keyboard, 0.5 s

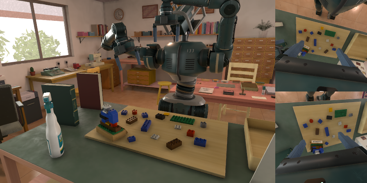R -49 154 999, 26 96 -12, 90 -29 -32, 110. L 150 18 990, 0 100 0, 89 0 -46, 110. Base. Camera 474, -1 29 96, 100 3 0

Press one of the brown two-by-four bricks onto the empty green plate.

R> a26 f6 w11 i5 e9 j7
